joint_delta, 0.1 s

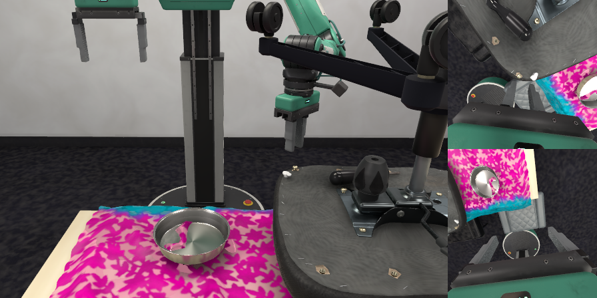R joints 75 29 -76 87 77 -96 56, 645 -132 347, 0 0 -100, 0 -100 0, 110. L joints 31 24 -30 83 34 -98 -110, 624 260 141, 3 0 -100, 71 -70 2, 26. Torso joints 804. Camera 1384 100 465, -91 -1 -41, -1 100 0

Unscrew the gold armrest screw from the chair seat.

L489488518485481498435500
